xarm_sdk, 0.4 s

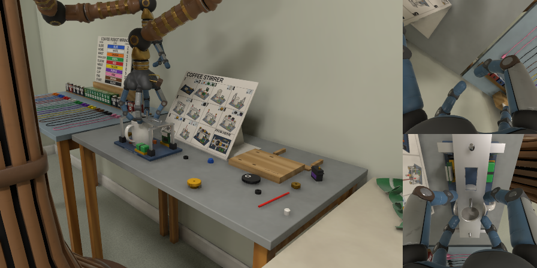R 401 29 126, 0 1 -100, -71 70 0, 75, tips 0 -47 178, 48 4 178, 4 47 177, -45 -4 177. L 636 306 270, 0 0 -100, -100 6 0, 30, tips 0 25 163, 146 0 158, 0 -25 163, -143 0 160. Base. Camera -281 -1000 452, 66 68 -31, 72 -69 1
right.set_servo_cartesian([401.0, 28.6, 125.7, 179.7, 0.2, -134.8])
right.set_gripper_position(324)
right.move_thumb(0.0, -47.5, 178.2)
right.move_index(47.6, 4.3, 177.7)
right.move_middle(3.8, 46.7, 177.4)
right.move_ring(-45.4, -3.6, 177.5)
left.set_servo_cartesian([636.4, 306.0, 269.8, 180.0, -0.1, -93.2])
left.set_gripper_position(133)
left.move_thumb(0.0, 25.1, 162.8)
left.move_index(145.8, 0.0, 157.5)
left.move_middle(0.0, -24.9, 163.0)
left.move_ring(-143.0, 0.0, 160.3)
base.move(0.0, 0.0, 0.0)

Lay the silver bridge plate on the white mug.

right.set_servo_cartesian([401.4, 28.9, 128.2, 179.8, 0.1, -134.8])
right.set_gripper_position(351)
right.move_thumb(0.0, -51.2, 178.3)
right.move_index(51.1, 3.8, 177.8)
right.move_middle(3.5, 49.3, 177.5)
right.move_ring(-49.3, -3.4, 177.5)
left.set_servo_cartesian([635.6, 303.5, 268.6, 179.9, 0.0, -93.2])
left.move_thumb(0.0, 24.8, 163.1)
left.move_index(145.9, 0.0, 157.4)
left.move_middle(0.0, -25.0, 162.6)
left.move_ring(-147.1, 0.0, 156.2)
base.move(0.2, 0.0, 0.0)
